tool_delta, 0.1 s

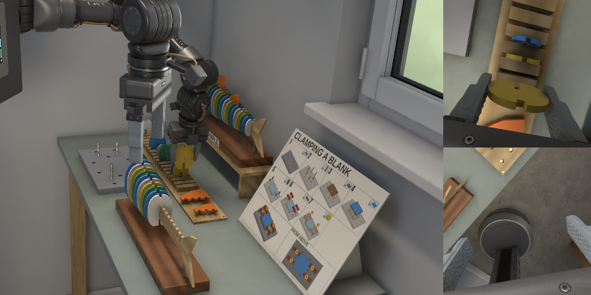R -99 393 996, 0 100 0, -19 0 -98, 110. L -64 731 1755, -10 96 25, 92 0 39, 59. Base. Camera 835, 2 37 93, 100 -7 0

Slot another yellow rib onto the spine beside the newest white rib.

R500501500500500500500 L478482451500500500494 B500500500
